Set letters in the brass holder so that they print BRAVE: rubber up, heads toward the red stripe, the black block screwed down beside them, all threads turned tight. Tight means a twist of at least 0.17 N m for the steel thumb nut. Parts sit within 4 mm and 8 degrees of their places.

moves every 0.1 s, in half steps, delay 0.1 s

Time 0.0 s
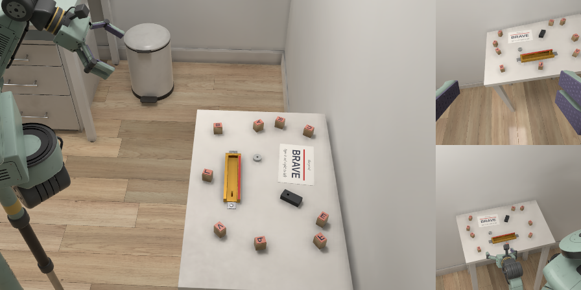C547 R445682500580560501488518402120e349722496

hold
B501502500
B503509500
B507517500
B510526500
B513533500
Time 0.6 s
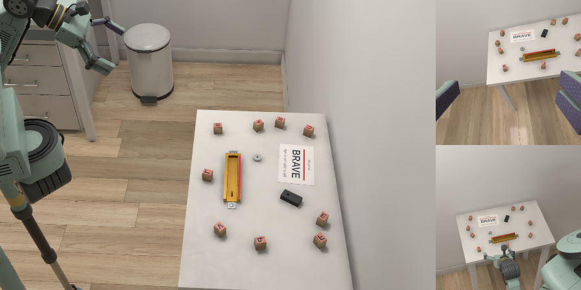C547 R446682506580560501488518402120e349722502

B515537499
B516539499
B516539499
B514536500
B512531500
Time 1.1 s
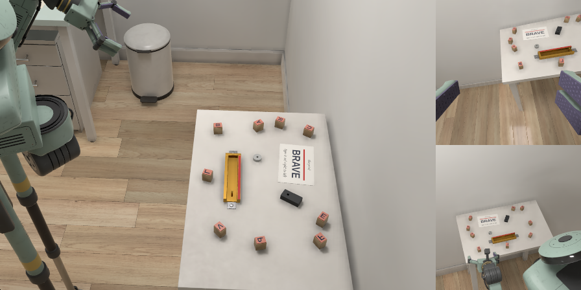C547 R447682528580560501487518402120e350722524

B510525500
B507518500
B504509500
hold
hold
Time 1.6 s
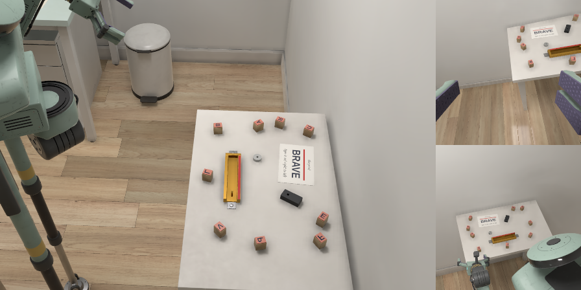C547 R447682536580560500487518402120e350722532

hold
hold
hold
R520504484
R544506467500500502500
R572512446497500503500
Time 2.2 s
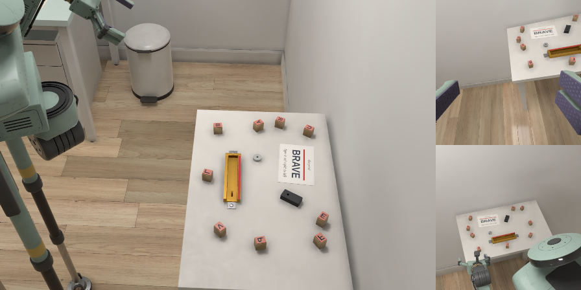C547 R450683534580560501487518402120e351721533

R592514430494502507500
R604516421494502509500
R606516419493502511500
R604516421493502513500
R606516419491504514500
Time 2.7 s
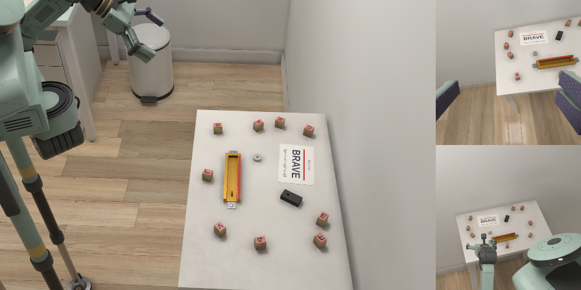C547 R474686516575566497485512402120e366702542

R608514420491502514500
R606514419493502515500
R606514419493502515500
R606516419493502513500
R604516421496500509500e647460502
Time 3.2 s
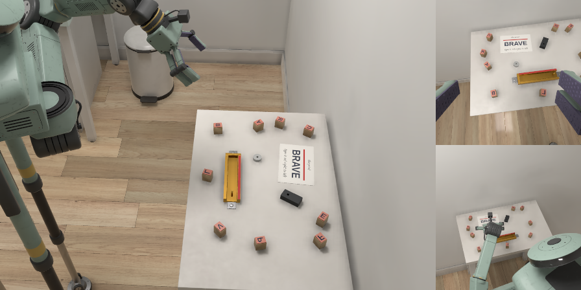C547 R502691495564576490482502402120e395677545

R596514427499500506500e657496505
R579510440e633514499
R554508461498500500500e589516495
R527502479e548514498
hold
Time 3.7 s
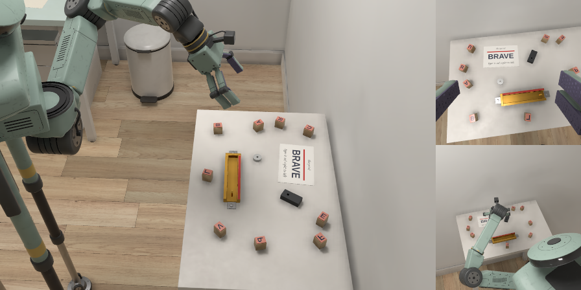C547 R521694480560579489482500402120e424678545

R502500500
R500500500500500500500
R503502497500500500460
R518508484500502500460
R536516467500504500460
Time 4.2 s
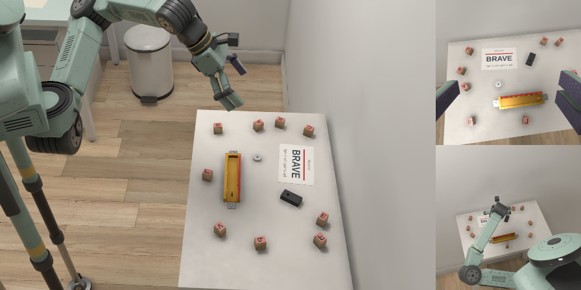C547 R522694479561579489482500402118e425678544

R560526444500508500460e579504479
R576536427502516502460e610530476
R585544421502522502460e616538469
R585548421500526502460
R583552422500530500460
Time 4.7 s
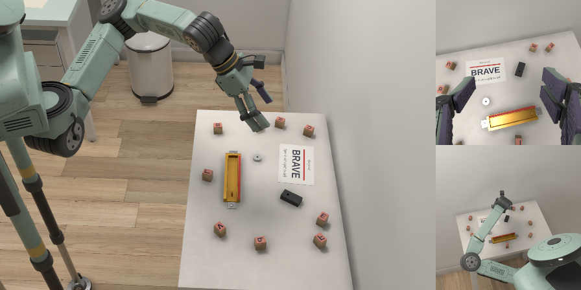C547 R540703463557580482470500405078e450683537

R581560424502532500465
R580570428502532500500
R575578433500530500500
R567590439500528500500
R559600446500524500500
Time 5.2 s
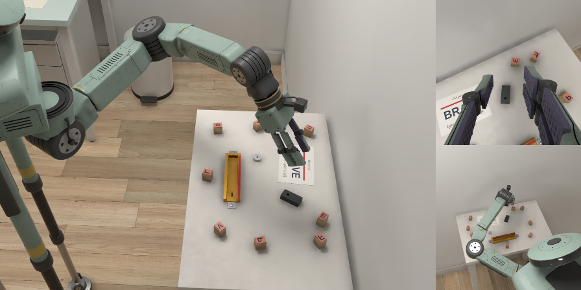C547 R560720444548581468445500416038e471694525

R549606454500518500500
R541608462500512500500
R528590476
R515564487500502498500
R505532497500502498500
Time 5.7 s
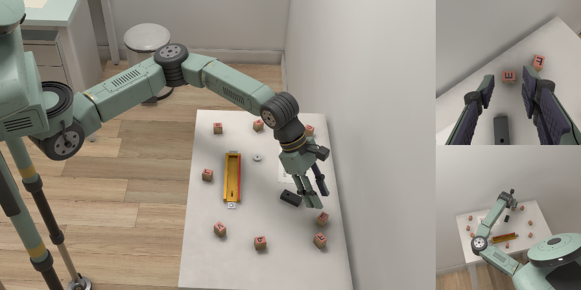C547 R571745434544582463436500424038e479707518

hold
R500500500
hold
hold
hold
R505512495500494500500
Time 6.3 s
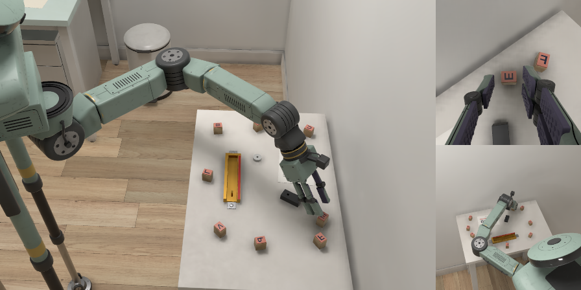C547 R571748434544582463435500424038e479708518

R508526490500490500500
R511532486
R510530490500496500500
R510522494
R505514497
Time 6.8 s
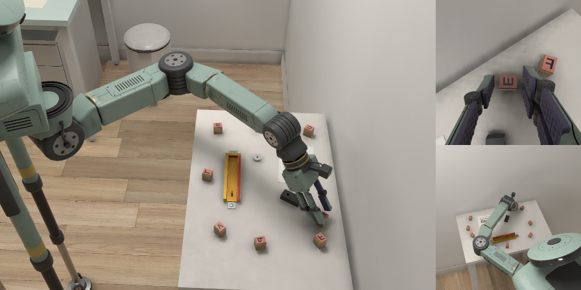C547 R574754431545582465439500421038e481710516

hold
hold
hold
R500500500500500500484
hold
hold
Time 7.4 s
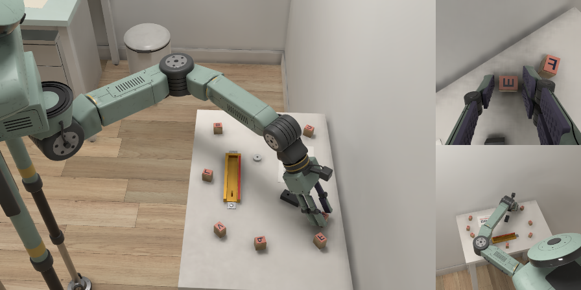C547 R574755431546582465439500421035e481710516

hold
hold
hold
R500500500500500500496
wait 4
R500476500
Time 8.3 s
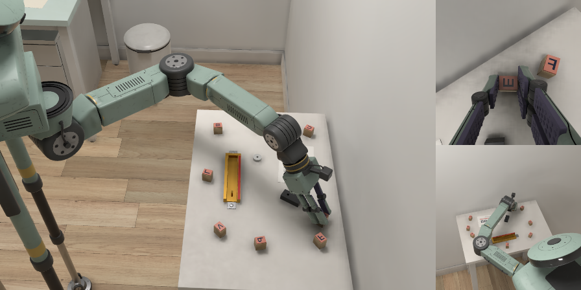C547 R574755431546582465439500421025e481710516

R500454500
R492442506500492500500
R480450516500482500500
R462460532500464500500
R447468543500448500500
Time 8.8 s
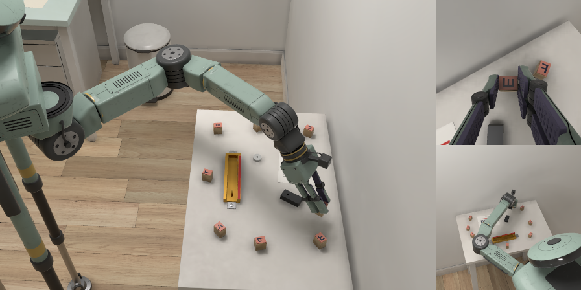C547 R570743435550582471450500413025e478702519

R440478548500438500500e470454524
R440484550500434502500
R442490550500434502500
R442492550502432502500
R442496550502430502500
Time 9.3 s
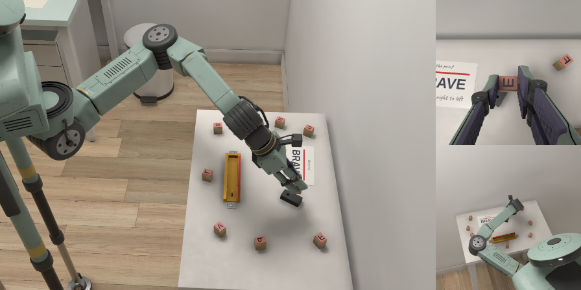C547 R554739448558582503506499400025e471690523

R443498551502432502500
R443500551502432502500
R443500551502430502500
R446502549502432502500
R443506551502430502500
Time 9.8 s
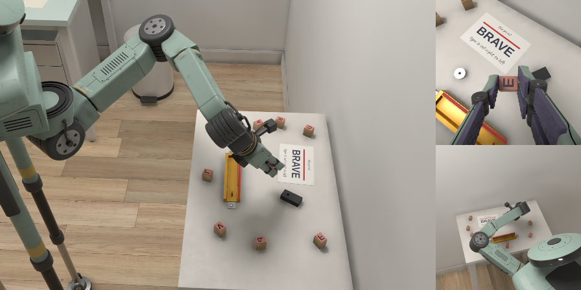C547 R539739461545582536563499422025e471683520

R445508553502430500500
R445508555500430500500
R445514555500430502500
R447518554499434504500e492482498
R450526548502442502500e487478501
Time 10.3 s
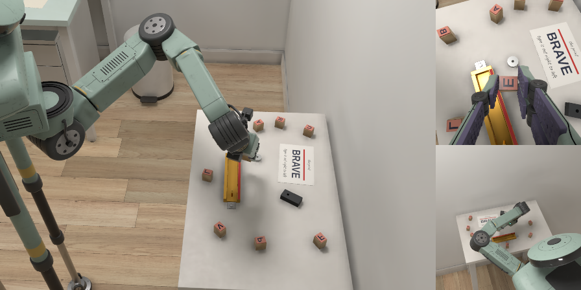C547 R525741475517582555596499471025e471682519

R458530542500452502500e490494508
R474538525500472502500
R489540512500486502500
R497526503
R500508500
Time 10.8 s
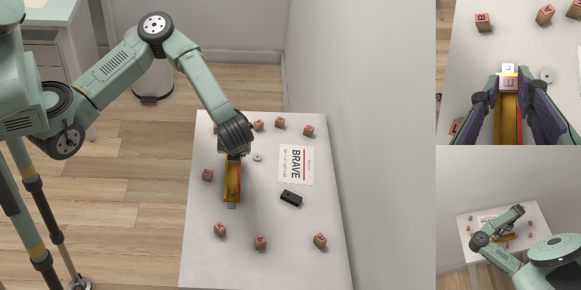C547 R519750481503582558600500495025e470683521

hold
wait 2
R500504502
R499508504
R499512504
R499512504
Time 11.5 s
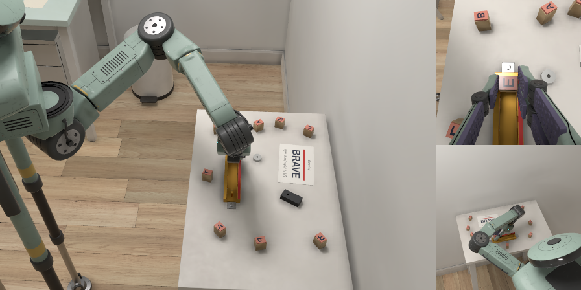C547 R519751481503582557600500495025e470683521

R501510504
R502510502
R500508502
R499506504
hold
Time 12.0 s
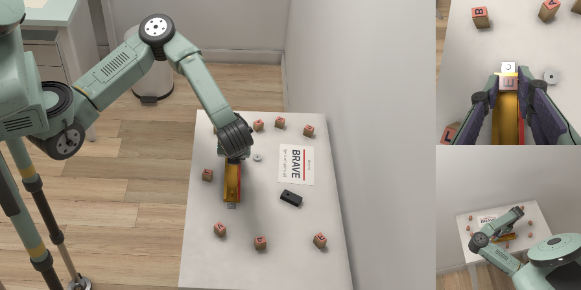C547 R519753482503582557600500495025e470685522

hold
R500500502500500500510
R500500502500500500508
hold
hold
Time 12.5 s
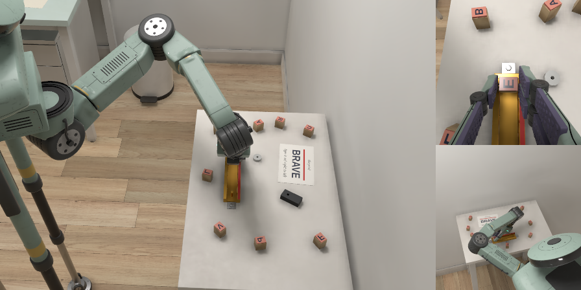C547 R519754483503582557600500495033e470685522

hold
hold
R500480500
R501458496500502500500
R496448481500506500500
R491452459500514500505
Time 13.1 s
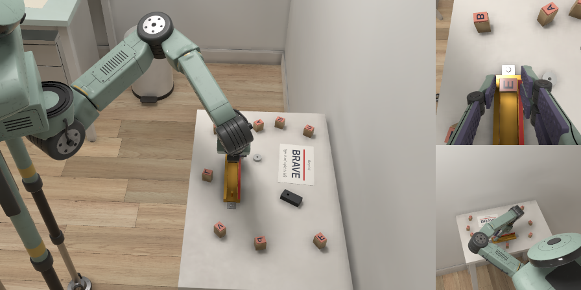C547 R519748482504582557600500494033e469681521

R485462431498526500500
R479472409498536502500
R478482397498542502500
R478490397498542502500
R477498394496544501500e535504455
